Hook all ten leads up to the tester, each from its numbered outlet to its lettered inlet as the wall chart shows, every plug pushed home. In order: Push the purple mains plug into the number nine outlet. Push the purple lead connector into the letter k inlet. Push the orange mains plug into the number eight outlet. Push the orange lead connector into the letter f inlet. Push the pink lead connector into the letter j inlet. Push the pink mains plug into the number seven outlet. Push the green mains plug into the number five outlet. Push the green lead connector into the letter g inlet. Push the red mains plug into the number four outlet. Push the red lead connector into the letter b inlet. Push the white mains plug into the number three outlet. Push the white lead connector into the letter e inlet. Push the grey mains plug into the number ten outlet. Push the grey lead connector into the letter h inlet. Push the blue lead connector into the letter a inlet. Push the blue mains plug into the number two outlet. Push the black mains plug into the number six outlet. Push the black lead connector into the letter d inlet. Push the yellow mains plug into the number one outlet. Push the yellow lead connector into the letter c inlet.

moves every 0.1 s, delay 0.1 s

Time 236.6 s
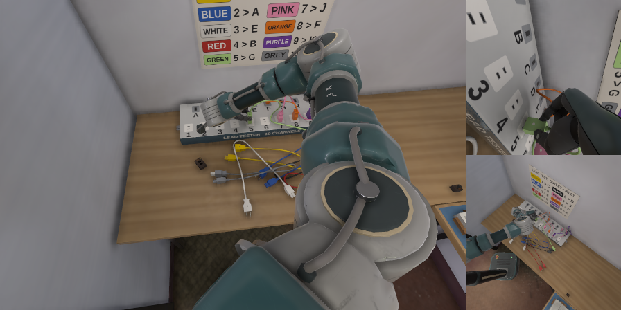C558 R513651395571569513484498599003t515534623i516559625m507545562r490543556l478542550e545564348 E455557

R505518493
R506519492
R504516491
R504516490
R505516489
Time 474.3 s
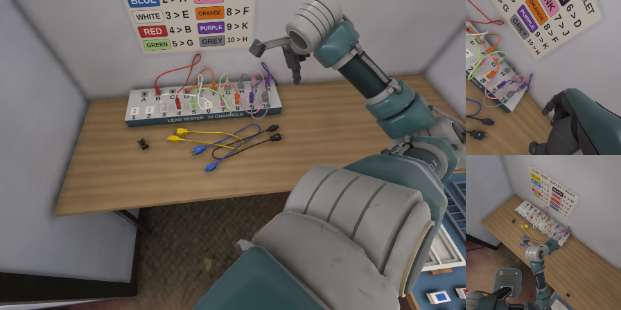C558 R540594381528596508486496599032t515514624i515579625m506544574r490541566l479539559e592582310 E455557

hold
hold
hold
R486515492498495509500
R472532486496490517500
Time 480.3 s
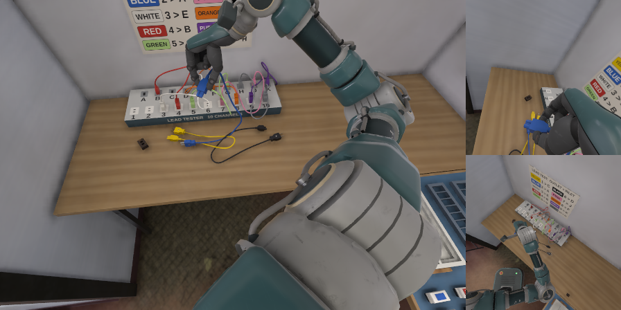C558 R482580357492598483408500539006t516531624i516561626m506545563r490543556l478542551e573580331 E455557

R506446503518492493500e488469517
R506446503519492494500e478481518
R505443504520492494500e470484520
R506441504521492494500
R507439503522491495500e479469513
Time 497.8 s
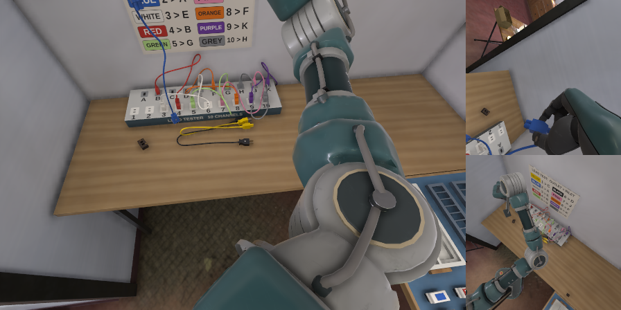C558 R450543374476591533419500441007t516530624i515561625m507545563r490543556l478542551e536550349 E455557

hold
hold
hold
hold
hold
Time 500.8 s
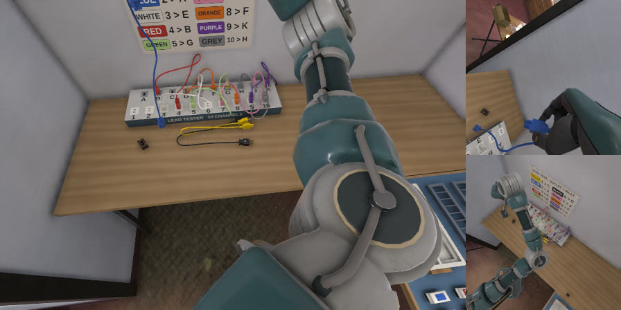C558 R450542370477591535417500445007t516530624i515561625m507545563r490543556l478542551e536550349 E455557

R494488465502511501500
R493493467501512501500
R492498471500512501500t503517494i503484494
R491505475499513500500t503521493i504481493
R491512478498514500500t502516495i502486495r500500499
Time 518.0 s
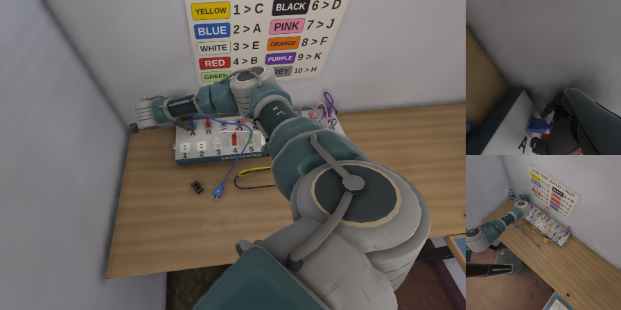C558 R459654387554584509487498599022t515521624i515573625m506543574r490540567l479539560e512580343 E455557

R490479495500500502500
R487469489500500506500
R491464483499500511500e517484508
R495462475498500515500e525482509
R499462468498500515500
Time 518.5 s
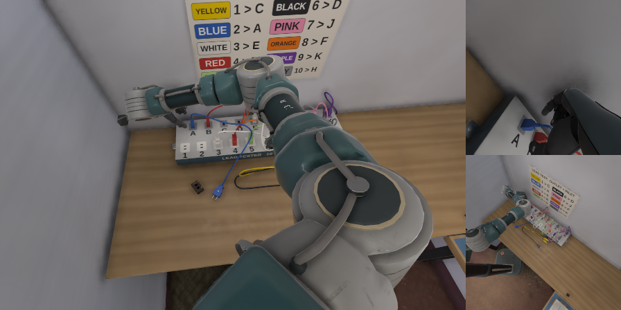C558 R455642382544589508487497599031t515515624i515579625m506543574r490540566l479539560e515575345 E455557

R501464461499500512500
R503464456499500508500
R503463455499500504500
R504461455
R504459457e497485503
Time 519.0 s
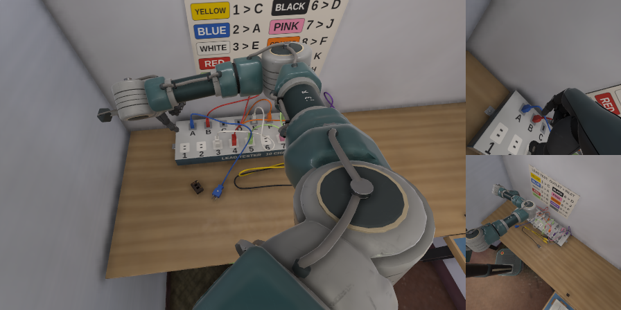C558 R455623362529596507487497599031t515515624i515579625m506543574r490540566l479539560e526569348 E455557

R505457459e494473505
R503466469e492474504
R502483484e496485502
hold
hold
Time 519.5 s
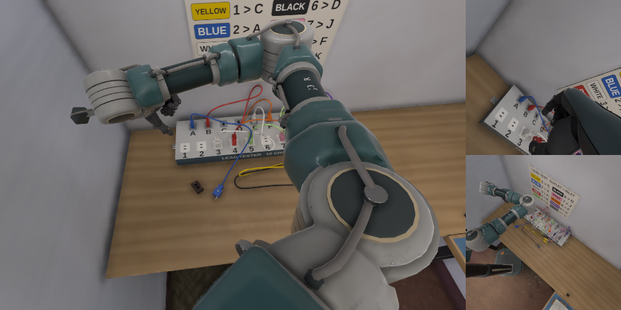C558 R457608348529596507487497599031t515515624i515579625m506543574r490540566l479539560e524560350 E455557

hold
hold
R499500497
R498500497
hold
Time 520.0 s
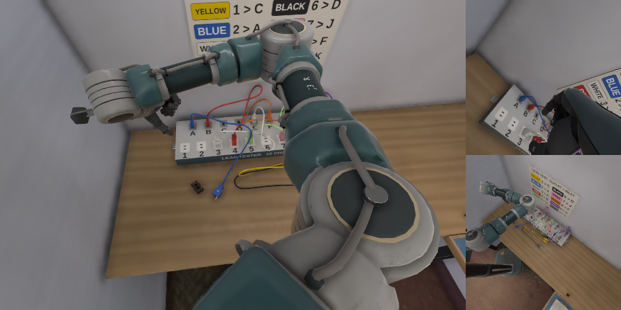C558 R457608348529595506487497599031t515515624i515579625m506543574r490540566l479539560e523559350 E455557

R500499498
hold
hold
B498501500
B490505500
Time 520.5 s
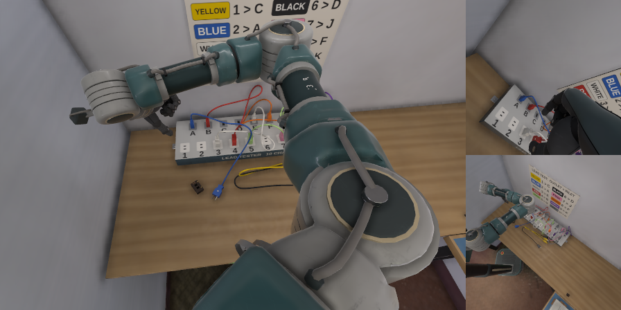C558 R457608348529595506487497599031t515515624i515579625m506543574r490540566l479539560e523560349 E455557

B477513500
B464520499
B459523499
B463520499
B476514500
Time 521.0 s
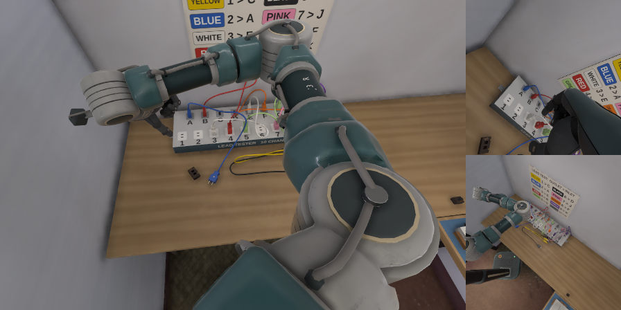C558 R457608347529595507487497599031t515515624i515579625m506543574r490540566l479539560e522559352 E455557

hold
hold
hold
hold
hold
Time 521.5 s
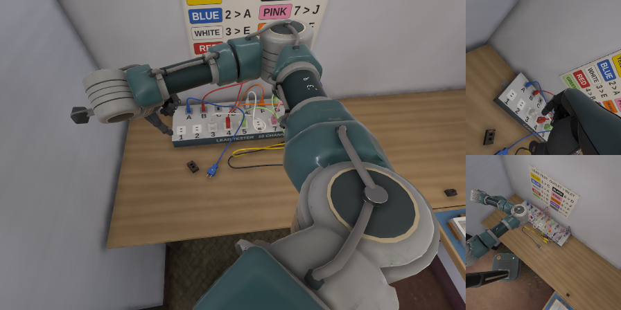C558 R457609348529595506487498599031t515515624i515579625m506543574r490540566l479539560e524560348 E455557

hold
hold
hold
hold
hold
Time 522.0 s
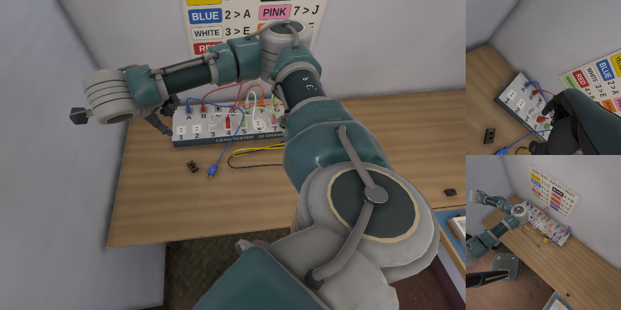C558 R457608348529595506487497599031t515515624i515579625m506543574r490540566l479539560e523560350 E455557

R510510501498492507500
R519521502497484515500
R527525501495479518500
R527523497494479518500
R524523493493479518500
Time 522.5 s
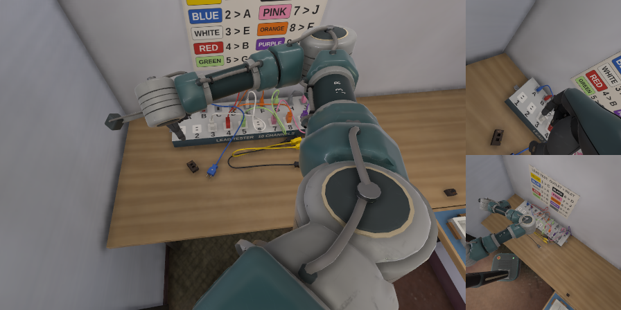C558 R463617349510599505466499594031t515515624i515579625m506543574r490540566l479539560e542561348 E455557

R523524490491479517500
R524526490490478516500
R524528491489479516500
R524532495488479515500
R522534500488480514500
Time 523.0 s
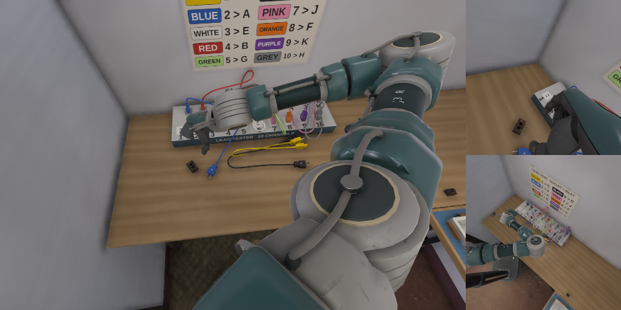C558 R474631345484598485434501575031t515515624i515579625m506543574r490540566l479539560e575557335 E455557

R516528505491485511500
R509518508494492507500
R505513509496494504500
R505513508496495503500
R505513508497495503500
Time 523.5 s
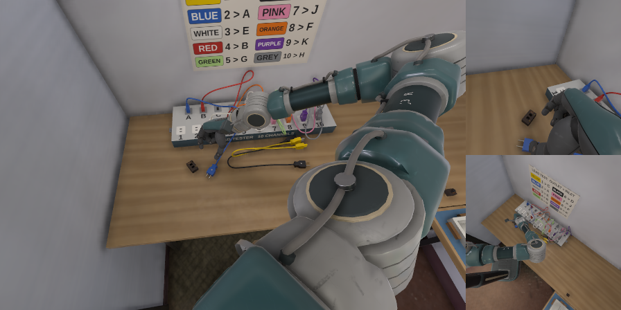C558 R481642348476592467420500560031t515515624i515579625m506543574r490540566l479539560e580555332 E455557

R505513507497495502500
R504513508496494503500
R505516512495492503500
R505520518494491504500
R506521522493490505500
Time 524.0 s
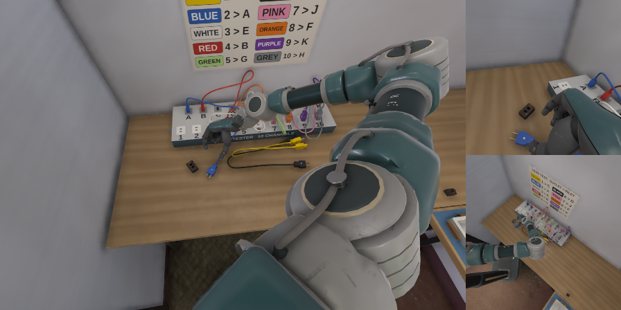C558 R484651354476587457414501550031t515515624i515579625m506543574r490540566l479539560e577559334 E455557

R506519521493490505500e482529506
R503511512496494504500
hold
R500499498
hold
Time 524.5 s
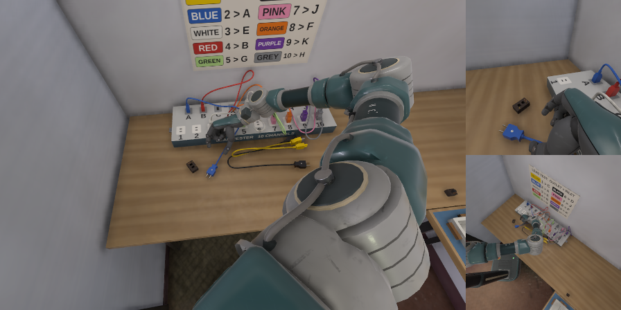C558 R486657360476582448409500541031t515515624i515579625m506543574r490540566l479539560e570569336 E455557

R500501497499500500500t500505500i500497500
R498509489496501502500t500507500i500491500
R496518481492501503500i500490500e497521495
R495522477491501504500t500505500i500495500e497528492
R495521478492502504500t500504500i500497500e498528490
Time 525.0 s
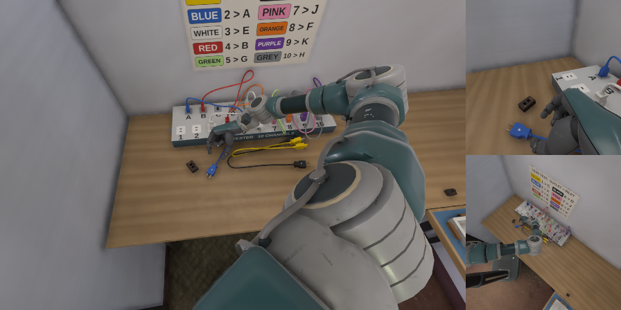C558 R485662355473577442409500542020t515521624i515570626m506543574r490540566l479539560e570573335 E455557

R495518482495502502500t500504499i500495499r500500499e499522491
R496515486497501501500t501514497i502484496m500500498r500500497l500500498e498519493
R498508493t500504499i500496499m499500500r500500499l500499500e498511496
Rt501511498i501490498m500500498r500500498l500500498e499505498
Rt499495502i498508502m500500501r500500502l500500501
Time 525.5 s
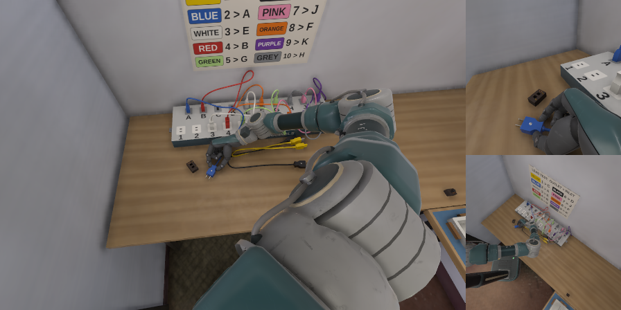C558 R483669348470572437410500544008t516530623i516562624m506543573r490540565l478539559e569583331 E455557

Rt499494502i499508502
Rt498492501i498510501
Rt499497500i499503500
Ri500499500
R499499498t500507500i500495500
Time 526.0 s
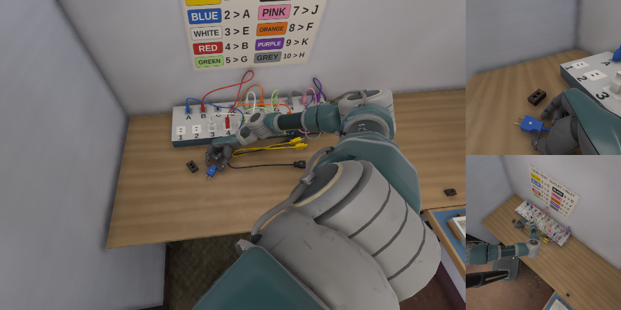C558 R483669348470572437410501544018t515524625i515570626m506543574r490540566l478539560e569584331 E455557

R498500497i500494500
R498500495499500501500i500493500
Rt500505500i501494500
Rt500505500i501493500
R500500499t500501499i500497499
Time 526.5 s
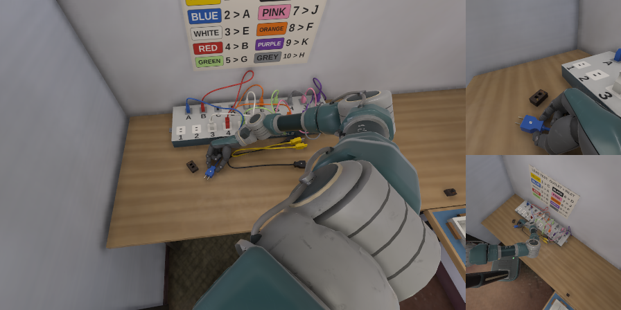C558 R482669347469571436410500544007t515531625i515563626m506543574r490540566l478539560e569584331 E455557

Rt501512496i502487496m500500499r500500498l501500499
Rt502522493i504477492m500500497r500500497l501500497
Rt502529489i505472488
Rm500500497r500500497
Rm500500497r500500497l500500498
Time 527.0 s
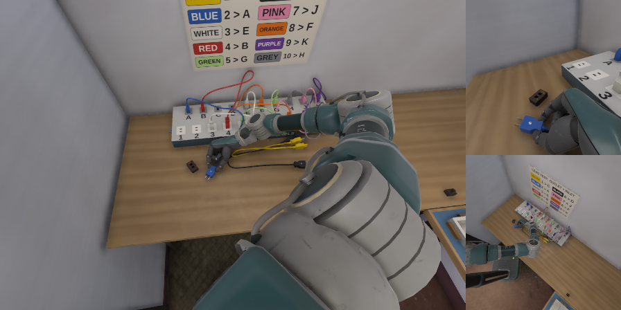C558 R482669347469571436410500544004t515532625i517560626m506543571r490540564l479539557e569584331 E455557

Rm500500497l501500498
R500500500m500500497r500500497l501501498
Rm500500497r500500497l500501498
hold
Rt503530488i504471486m500500497r500501497l500500498
Rm500500497l500501498
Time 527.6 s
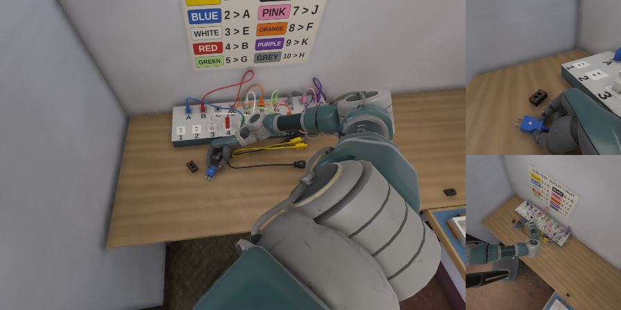C558 R482669348469571436410500544004t515533625i517560626m506544567r491540559l479540554e569584331 E455557

R499490496501500500500e506497498
R499475493502500499500m500501498r499501499e514488497
R498463484505499498500t503526490i504474489l500501499e522475496
R497458472508498496500t502517494i502482493m500501499r499501499
R494457468511497495500t502520493i503479492r500501499
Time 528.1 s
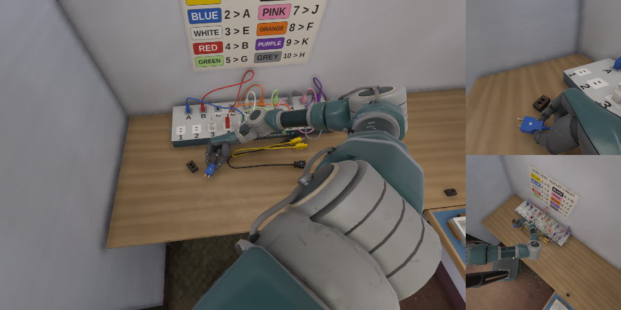C558 R482661345471573439410500543005t514533625i516560626m506544563r490541557l478542552e574579330 E455557

R492457473514497494500t503523492i504477491r500502499
R489457482515496493500t504528489i505473488
R486458493516496493500t504530487i506471486
R485459502518496493500
R484460509520496492500t504528489i505473488
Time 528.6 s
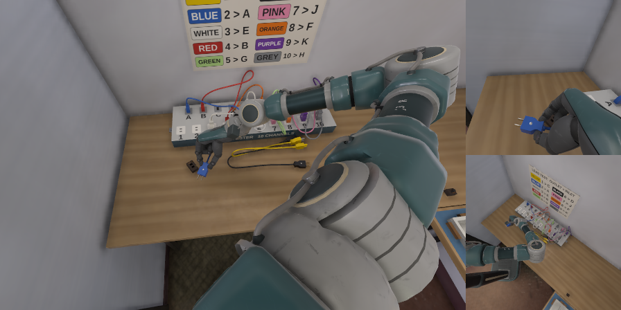C558 R478640336482589458407500538005t514532624i516560626m506545563r490543556l478542551e580560331 E455557

R483461513521496491500t503523492i504477491
R483469514520498492500t503522492i504478491
R485479513518500493500t502515496i502485495
R489491511516504493500
R491499509514508494500
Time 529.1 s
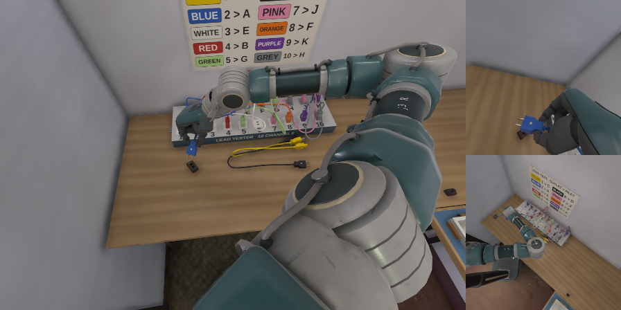C558 R470623343496599490406500533005t514532625i515560626m506545563r490543556l478542551e576561334 E455557

R494504504514513494500t502517494i503484494
R496505500514517493500t502516495i502485495
R497505497514520491500t502519494i503482494
R497504496514522490500t503521493i504479492
R497503495514522489500t503524491i504476490e457531509
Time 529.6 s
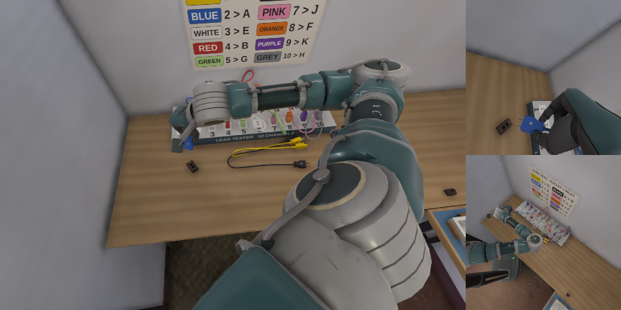C558 R468625347510598514417500555006t514532625i515561626m506545563r490543556l478542551e566572338 E455557

R497503496513522488500t503526490i504474489e452527509
R497504497512522487500t504529489i501472487e449524507
R497505498510521486500t509528488i496472485e447522503
R497505499508517487500t513528489i501471486e454505506
R496505499505513490500t513529488i504472487e462478515
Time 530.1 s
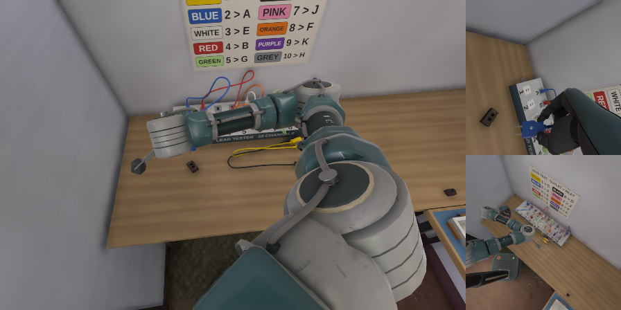C558 R468626347537589527444498583003t509534624i517559626m506545563r490543556l478542551e542586341 E455557

R498505501504510492500e465453521
R500504503503510492500e466450518
R499505508503513490500e461457511
R497509513504516488500t501530487e452464504
R495510520505517487500e454470500
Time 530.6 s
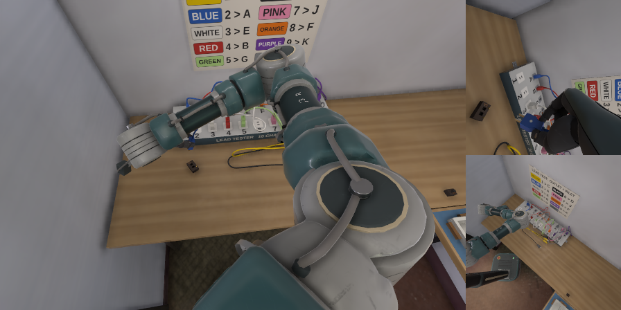C558 R467628348556579524463498593005t519532625i516560626m506545563r490543556l478542551e522569348 E455557

R495511526504515488500e461482496
R495510532502512491500e469485495
R496510537501508494500e476489495
R495509541501504497500e484495496
R495510541
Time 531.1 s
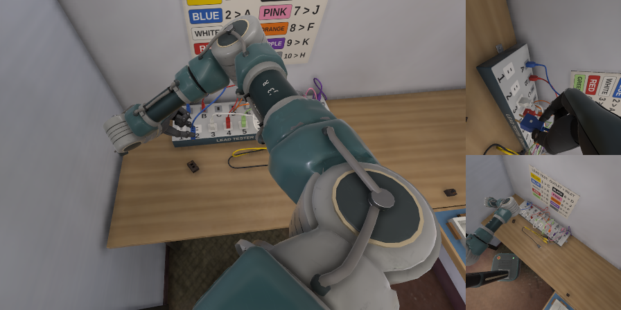C558 R466633363574566512486497599005t518532625i515560626m506545563r490543556l478542551e503558346 E455557

R495511538501500500500t500530487
R496513532
R497517524
R498519517
R498516510
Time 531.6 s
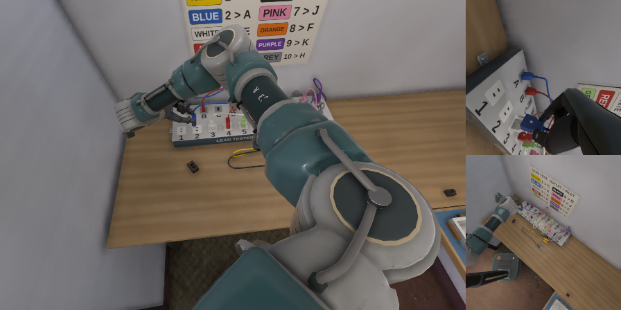C558 R463640382575565511488497599005t516533625i515560626m506545563r490543556l478542551e499562344 E455557

R499508504
Rt500522492i504478491
Rt500514496i503485495
hold
hold
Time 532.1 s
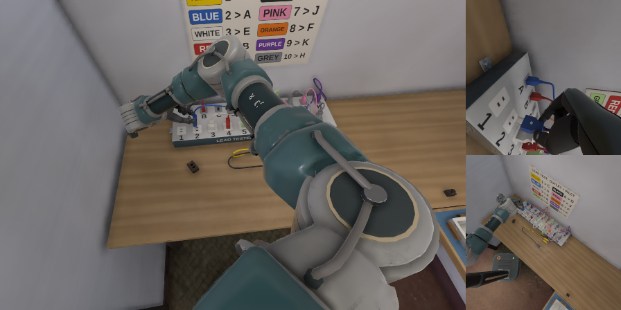C558 R463645385575565512487496599005t514532625i515560626m506545563r490543556l478542551e498565343 E455557

Rt502516495
R501500498
R503504498499498498500
R505508498499497496500
R504507498
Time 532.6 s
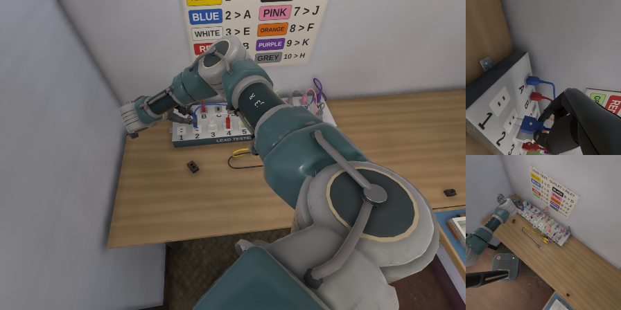C558 R463645385575564512486497599006t514532625i517560626m506545563r490543556l478542551e498566343 E455557

R501503498
R500502498
R500503498
R500503498
R499503498t504517495i502484494
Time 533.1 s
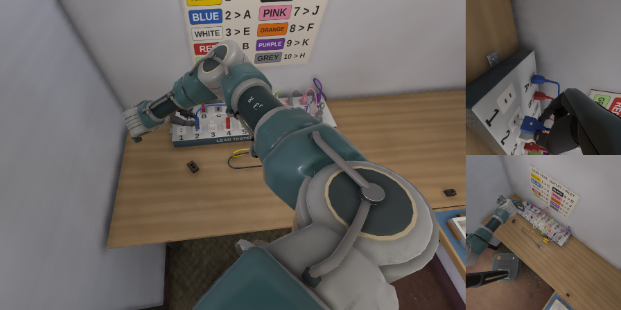C558 R464648385577563514485498599005t513532625i517560626m506545563r490543556l478542551e497567342 E455557

R497502498t504520494i502481493
R495502498t506522492i503478491
R496504498t506525491i504476490
R499504498t507528489i505474488
R500504498t508530488i506471487
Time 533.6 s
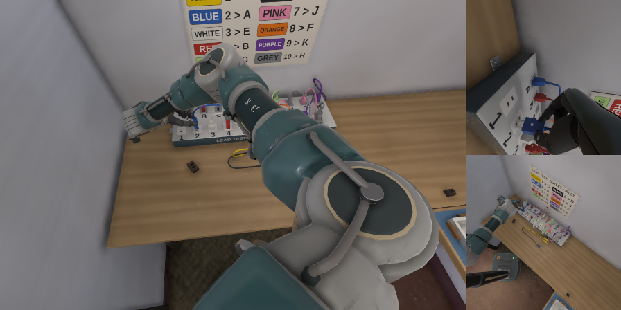C558 R462648385577562514485497599005t512533624i515560626m506545563r490543556l478542551e495568342 E455557

hold
hold
R501503498
R501501498
R501499498
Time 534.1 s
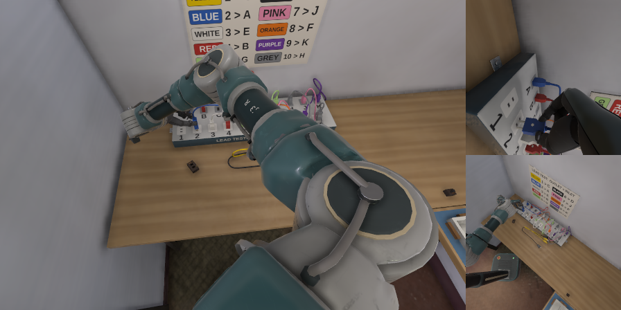C558 R462648385577562514485497599004t511533624i515560626m506545563r490543556l478542551e495569342 E455557

R501498498
R500497498501500500500t510530488
R500497498
Rt507527489i505475489
Rt504519494i503482494
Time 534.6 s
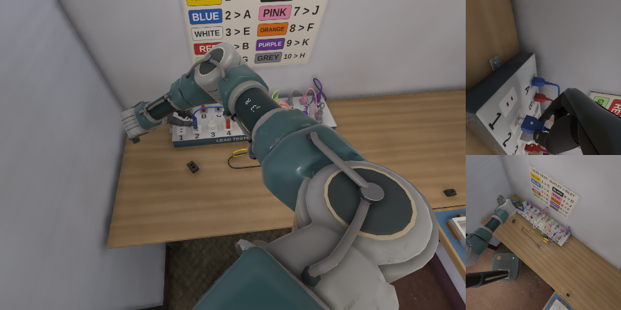C558 R462648384577562514484497599004t516533625i515560626m506545563r490543556l478542551e496568341 E455557

Rt502515495i502486495
hold
hold
hold
hold
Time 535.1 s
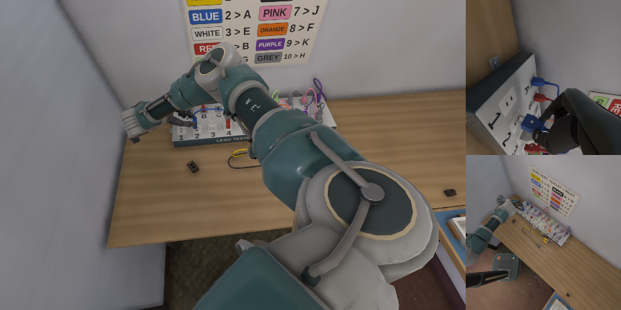C558 R462648384577562514485497599005t516533625i515561626m506545563r490543556l478542551e496568342 E455557

R503498497
R506497495t501514496
hold
R502500498
R500502498
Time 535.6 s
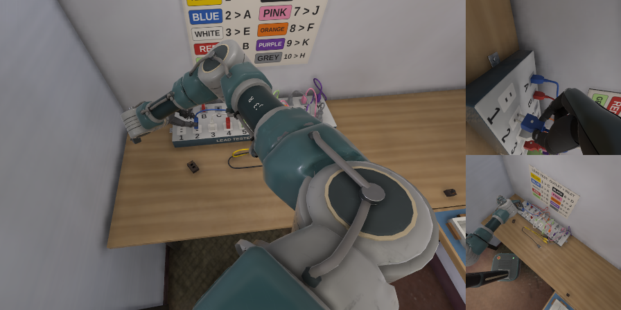C558 R464647384577562514484497599005t517532625i515561626m506545563r490543556l478542551e497567342 E455557

R500503498t500515495
R500503498
R500503499
R498502499t501516495i503483494
R497501499t502518494i503480492
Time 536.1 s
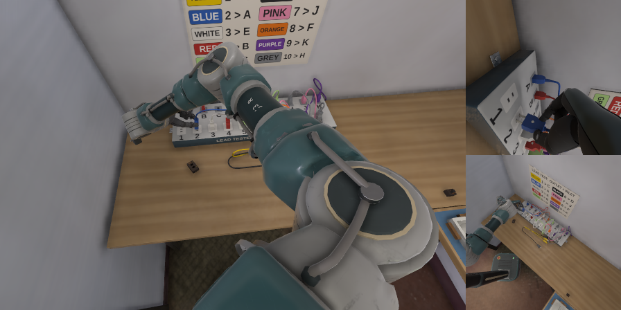C558 R464648384577562514485496599005t515533624i515561626m506545563r490543556l478542551e497568342 E455557

R496501499t503521493i504477491
R497501500t504523491i505474489
R498503499t504526490i505472488
R499504498t505529488i506470486
hold
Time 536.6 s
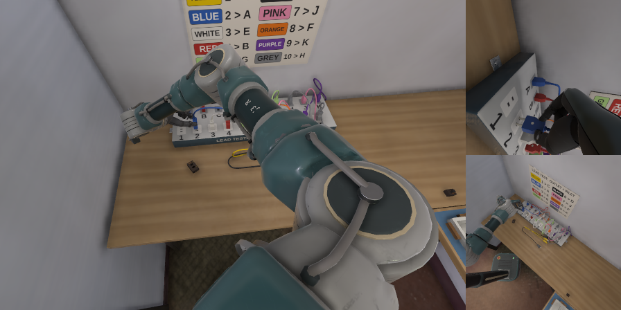C558 R462648385577562514485497599004t513533624i515560626m506545563r490543556l478542551e495569341 E455557

hold
hold
R501501498
R500499498500500500500
R500498498
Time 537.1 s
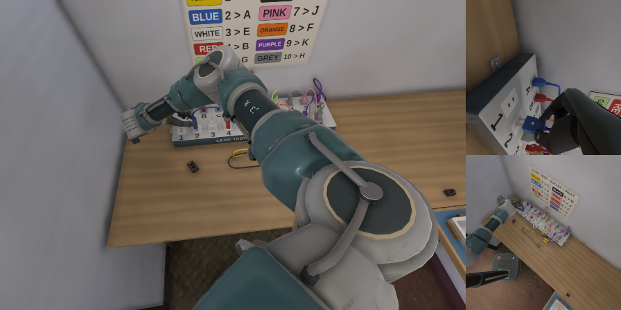C558 R462648385577562514485496599004t513533624i515560626m506545563r490543556l478542551e495569341 E455557

R500497498
R501496498t505526490i505474488
Rt504518494i503482493
Rt503514496i502485495
hold
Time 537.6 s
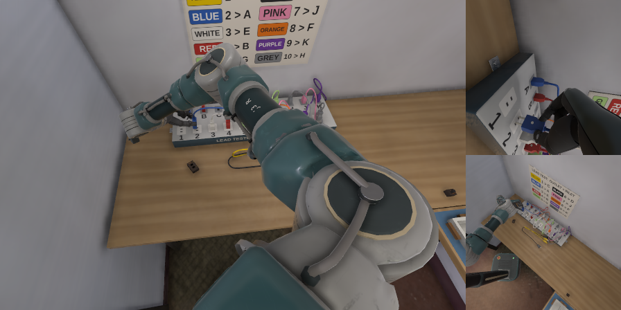C558 R462647384577562514485496599005t515533625i515560626m506545563r490543556l478542551e496568342 E455557

hold
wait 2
R504499498
R507498497
R506499497
R502500498
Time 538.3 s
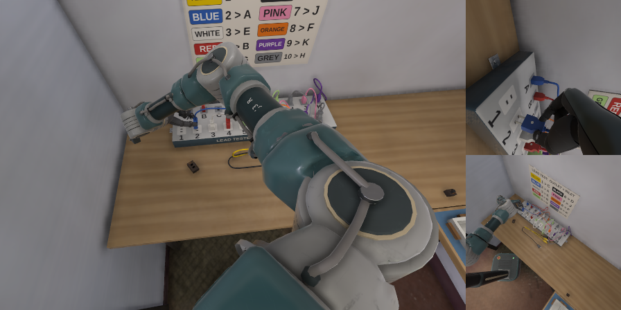C558 R463647384577562514485496599005t515532625i515560626m506545563r490543556l478542551e497568342 E455557

R500503498
R500503498
R500503498
R500503498t502516495i503483494
R498502499t503519494i503480493
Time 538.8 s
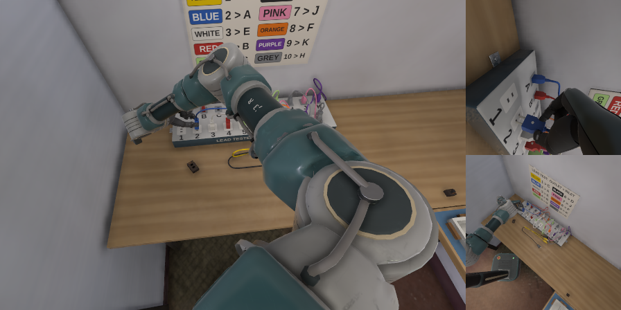C558 R464648384577562514485496599005t514533625i515560626m506545563r490543556l478542551e497569342 E455557

R497502499t504521492i504478491
R496502499t505524491i505475490
R497502498t505526490i505473488
R498503498t506529488i506470486
R500504498
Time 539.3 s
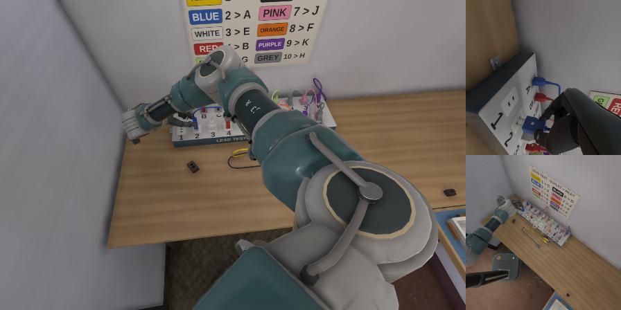C558 R462648384577562514485496599004t513533624i515560626m506545563r490543556l478542551e496569341 E455557

hold
hold
R500501498
R500499498500500500500
R500498498
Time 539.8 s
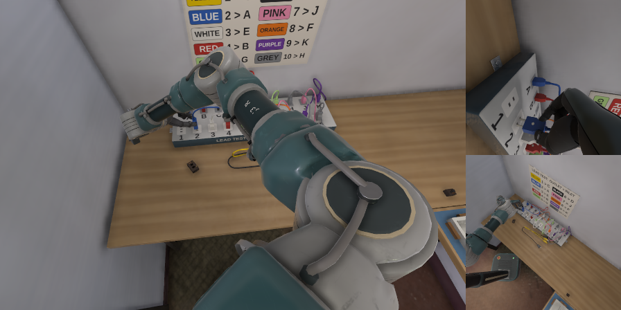C558 R462648385577562514485496599004t513534624i515560626m506545563r490543556l478542551e495570341 E455557

R501497498
R501497498t505526490i505474488
Rt503517494i503482493
Rt503514496i502485495
hold
